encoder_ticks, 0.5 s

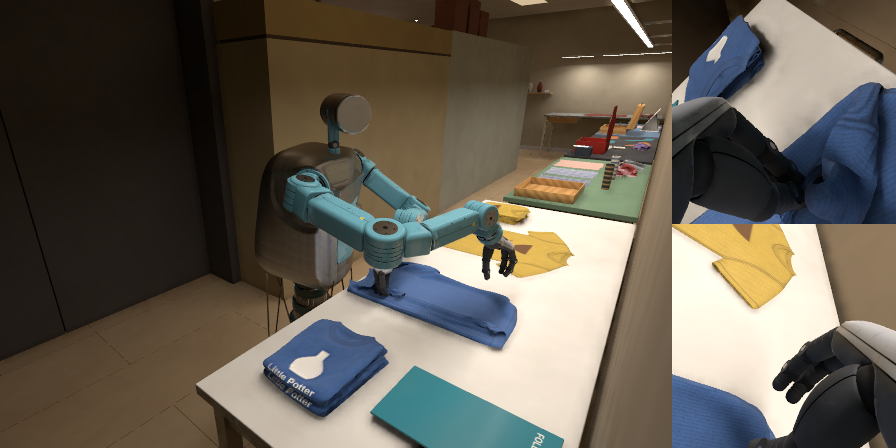R joints 88 33 -74 84 75 -60 4, 620 -109 902, 0 0 -100, 71 70 0, 45, tips 15 17 124, 21 77 125, 4 77 125. L joints 68 -1 -80 99 65 -68 -13, 310 -165 822, 0 0 -100, 27 96 0, 0, tips 15 -41 125, 21 -50 126, 3 -47 125. Torso joints 229. Base. Camera 515 -1187 1413, -31 89 -34, 95 32 -1
3045,2425,1203,3003,2902,1368,2099,45,15,17,124,21,77,125,4,77,125,2817,2035,1139,3177,2792,1275,1901,0,15,-41,125,21,-50,126,3,-47,125,229,0,0,2048

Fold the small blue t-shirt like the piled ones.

3045,2425,1203,3002,2902,1368,2099,45,15,17,124,21,77,125,4,77,125,2821,2047,1153,3192,2805,1272,1899,0,19,-74,108,19,-27,114,5,-36,119,229,0,0,2048
